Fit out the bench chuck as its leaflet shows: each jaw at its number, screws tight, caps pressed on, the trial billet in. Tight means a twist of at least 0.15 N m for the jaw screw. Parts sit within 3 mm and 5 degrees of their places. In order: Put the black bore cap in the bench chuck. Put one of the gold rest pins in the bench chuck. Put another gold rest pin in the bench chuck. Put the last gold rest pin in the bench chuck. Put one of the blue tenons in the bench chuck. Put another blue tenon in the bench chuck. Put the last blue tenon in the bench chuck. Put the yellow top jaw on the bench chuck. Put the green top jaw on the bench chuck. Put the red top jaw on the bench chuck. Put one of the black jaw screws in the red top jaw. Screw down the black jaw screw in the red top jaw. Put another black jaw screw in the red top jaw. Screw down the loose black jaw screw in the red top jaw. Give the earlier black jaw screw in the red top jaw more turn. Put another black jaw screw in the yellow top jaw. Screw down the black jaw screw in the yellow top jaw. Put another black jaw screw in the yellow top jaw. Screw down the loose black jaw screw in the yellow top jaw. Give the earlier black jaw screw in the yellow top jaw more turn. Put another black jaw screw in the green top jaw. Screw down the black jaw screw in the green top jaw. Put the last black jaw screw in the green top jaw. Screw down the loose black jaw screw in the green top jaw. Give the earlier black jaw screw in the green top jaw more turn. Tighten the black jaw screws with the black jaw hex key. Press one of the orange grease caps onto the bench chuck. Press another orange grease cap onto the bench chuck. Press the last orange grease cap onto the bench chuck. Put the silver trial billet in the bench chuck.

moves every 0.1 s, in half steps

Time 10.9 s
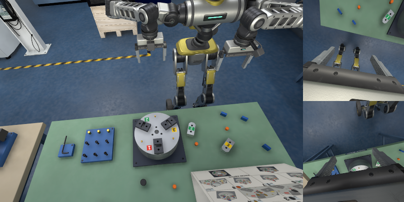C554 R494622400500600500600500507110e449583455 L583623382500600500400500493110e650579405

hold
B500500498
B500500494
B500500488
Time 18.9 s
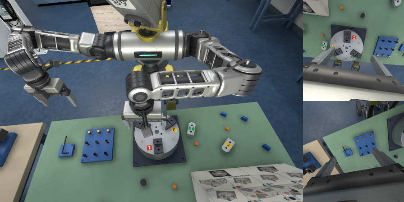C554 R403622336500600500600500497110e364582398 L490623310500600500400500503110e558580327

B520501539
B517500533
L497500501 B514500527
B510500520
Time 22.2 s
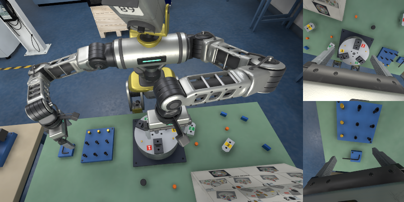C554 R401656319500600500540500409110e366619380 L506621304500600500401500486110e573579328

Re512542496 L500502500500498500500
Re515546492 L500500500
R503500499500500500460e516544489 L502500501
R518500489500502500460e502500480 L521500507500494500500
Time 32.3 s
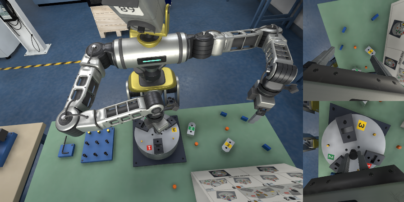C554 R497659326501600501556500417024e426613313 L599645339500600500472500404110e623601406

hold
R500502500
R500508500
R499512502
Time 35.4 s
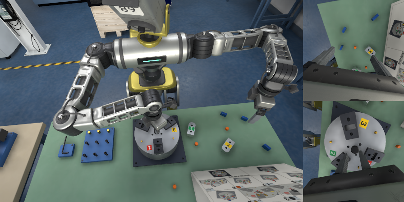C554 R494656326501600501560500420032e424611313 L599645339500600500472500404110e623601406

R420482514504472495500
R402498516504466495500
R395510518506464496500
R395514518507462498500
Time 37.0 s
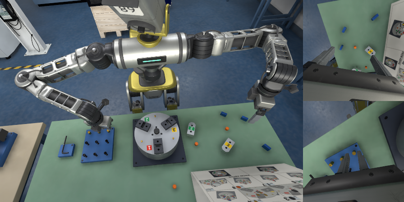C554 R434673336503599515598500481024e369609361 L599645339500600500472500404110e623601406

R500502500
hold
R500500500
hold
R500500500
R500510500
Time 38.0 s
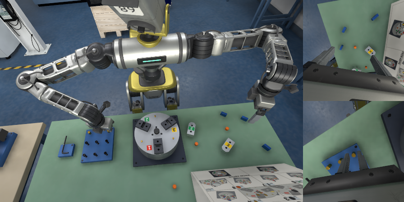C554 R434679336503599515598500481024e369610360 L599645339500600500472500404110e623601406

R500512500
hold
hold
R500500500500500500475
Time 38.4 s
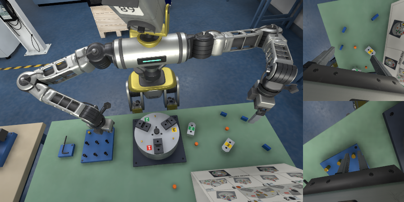C554 R434680336503599515598500481024e369611360 L599645339500600500472500404110e623601406

hold
hold
hold
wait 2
R500490500
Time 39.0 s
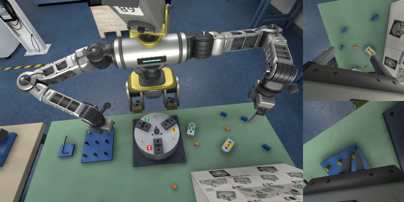C554 R434680336503599515598500481011e369611360 L599645339500600500472500404110e623601406

R500480500
R500470500
R503464499
R520452498
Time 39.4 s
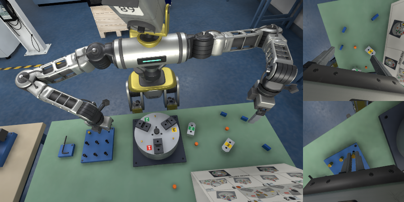C554 R434673336503599515598500480011e369609360 L599645339500600500472500404110e623601406

R539440498
R560432497e531502432
R578432494e547498408
R590440494 L500500500
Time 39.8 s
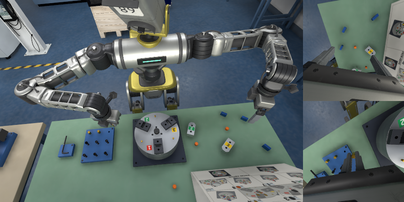C554 R448659335503599515598500481011e375609347 L599645339500600500472500404110e623602406

R597452494
R603464494
R606474493
R607482493
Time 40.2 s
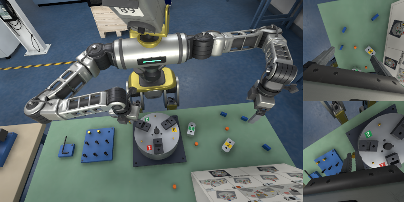C554 R470651334502599515598501481011e395610325 L599645339500600500472500404110e623602406

R607492493
R602500491499498497500
R591506492
R573514495
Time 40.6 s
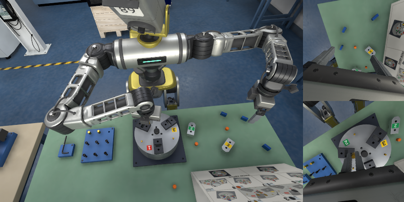C554 R491652332502599515598500482011e418610314 L599645339500600500472500404110e623602406

R556520497
R530526499
R509524499500500500500
R501516498
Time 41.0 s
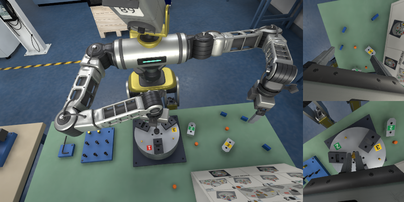C554 R497656332503599515598500482011e425613313 L599645339500600500472500404110e623602406

hold
hold
hold
R500502500
R500506500
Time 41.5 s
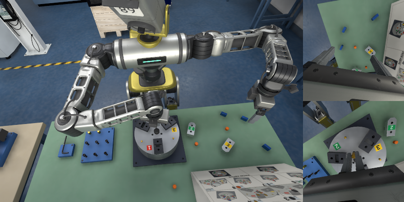C554 R497657332503599515598500482011e425613313 L599645339500600500472500404110e623602406

R500508500
R500508500
R500510500
R500512500
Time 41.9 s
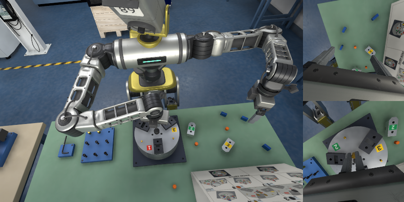C554 R497659332503599515598500482011e425614313 L599645339500600500472500404110e623602406

R500508500
hold
hold
R500508500
R500514500
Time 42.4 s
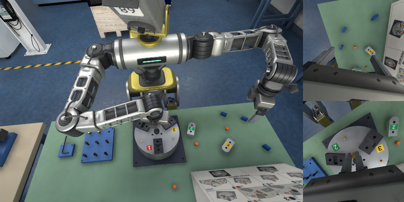C554 R497661332503599515598500482011e425615313 L599645339500600500472500404110e623602406

hold
R500502500
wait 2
R500502500500500500510
R500502500500500500508
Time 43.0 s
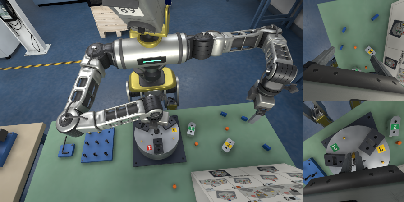C554 R497662332503599515598500482021e424616314 L599645339500600500472500404110e623602406

hold
hold
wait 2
R500492500
R500484500
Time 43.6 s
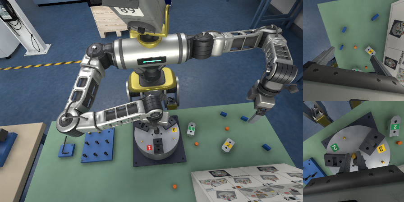C554 R497661332503599515598500482019e424616314 L599645339500600500472500404110e623602406

R500478500
R496476501
R472474501
R445474501500500500505
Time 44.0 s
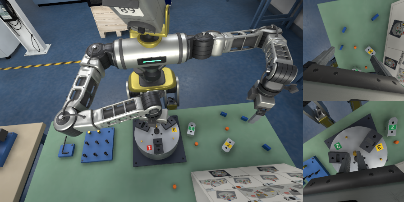C554 R495656332503599515598500482019e422613314 L599645339500600500472500404110e623602406

R418482505
R402494504e395486537
R395504506e386492551
R393510505
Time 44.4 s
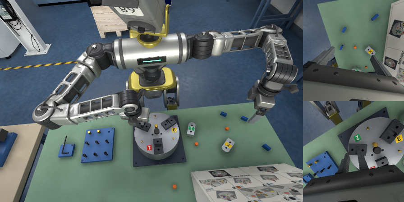C554 R475654333503599515598499482024e402611321 L599645339500600500472500404110e623601406

R395514506
R395516506499502502500
R395520506
R395522506
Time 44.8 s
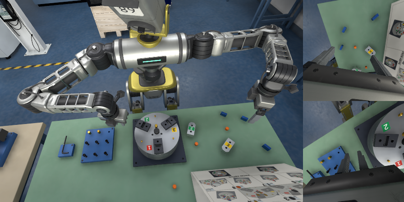C554 R452658334503599514598500481024e380610340 L599645339500600500472500404110e623601406

R398526504
R400528503
R408530504
R418532505
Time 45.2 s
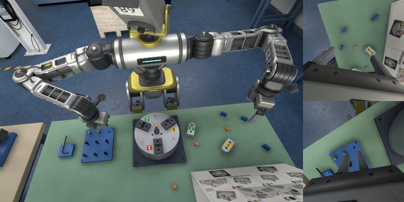C554 R431664335503599514598500481024e367605363 L599645339500600500472500404110e623601406

R438536503
R457538503
R479534501
R494526500
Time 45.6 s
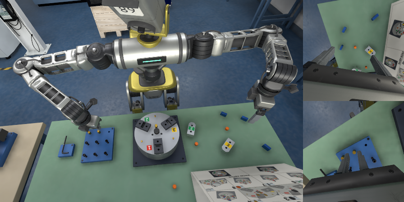C554 R421672336503599515598500481024e365603373 L599645339500600500472500404110e623601406

R501516498500500500500
hold
hold
hold
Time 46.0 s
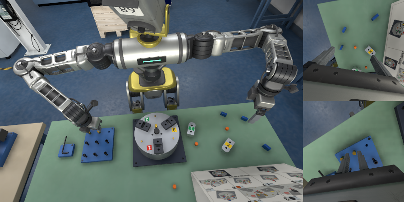C554 R421674335503599515598500481024e365603372 L599645339500600500472500404110e623601406

R502510501
R503522499
R503528499
R500526500
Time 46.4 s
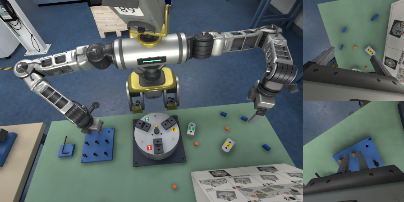C554 R421678335503599515598500481024e365604371 L599645339500600500472500404110e623601406

R500520500
R500512500
hold
hold
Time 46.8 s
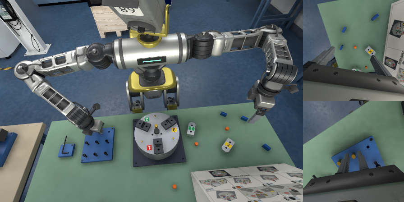C554 R421680335503599515598500481024e366605370 L599645339500600500472500404110e623601406

R500500500500500500475
hold
hold
hold
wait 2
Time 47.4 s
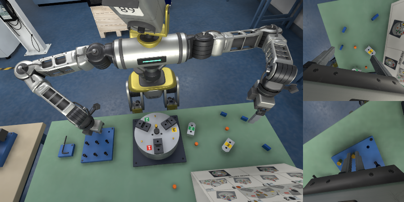C554 R421680335503599515598500481011e366605370 L599645339500600500472500404110e623601406

R500490500
R500480500
R500470500
R503464499500502500500
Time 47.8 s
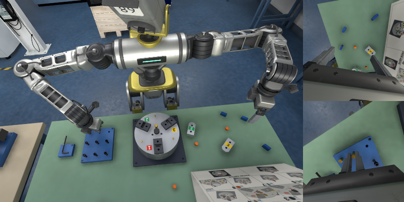C554 R422676335503599514598500481011e365604371 L599645339500600500472500404110e623601406

R520456496500506500500
R542452493500514500500
R567452488502520501500
R585454484502526501500e526516414
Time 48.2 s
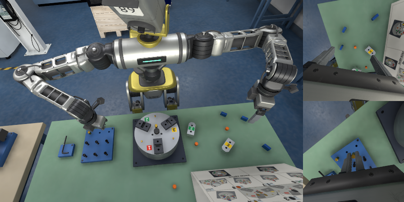C554 R432665333504599515595500469011e367606364 L599645339500600500472500404110e623601406

R594460483500530500500
R596464483500530500500
R598468484501530498500
R599470482499532497500
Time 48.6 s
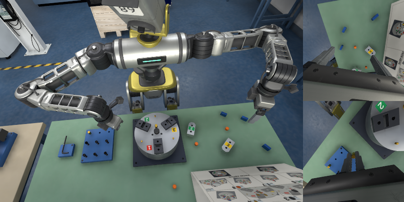C554 R453658330507599513586501449011e378609343 L599645339500600500472500404110e623601406

R600472482498532499500
R600474482500532500500
R600480482500532500500e588494426
R599484482501532498500
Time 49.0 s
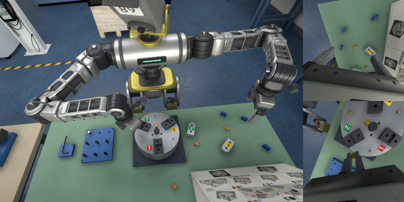C554 R475653326510599511572501430011e396610325 L599645339500600500472500404110e623601406

R592488482499530497500
R583496485498526499500
R564508490498520499500
R547518490501514498500
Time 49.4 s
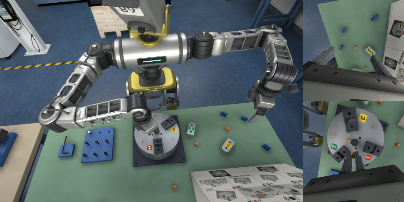C554 R491653323512599509558500419011e412610316 L599645339500600500472500404110e623601406

R525526495501508498500
R507526498
R500516500
hold
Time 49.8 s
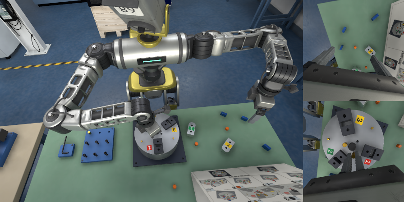C554 R493657323512599509556500417011e415612316 L599645339500600500472500404110e623601406

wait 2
R498502499
R498504499
R500508500
R500508500
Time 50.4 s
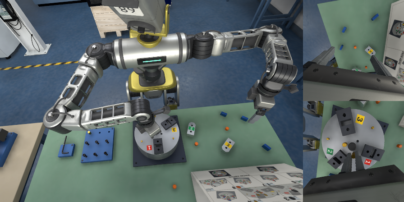C554 R493658323512599509557500417011e414613316 L599645339500600500472500404110e623601406

R500510500
R500512500
R500508500
hold
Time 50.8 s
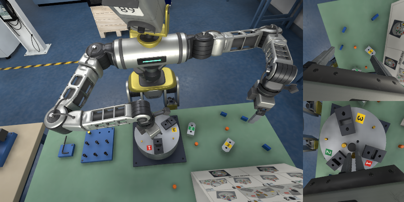C554 R493660323512599509557500418011e414614316 L599645339500600500472500404110e623601406

R500500500
hold
R500502500
R500508500
R500512500
R500508500
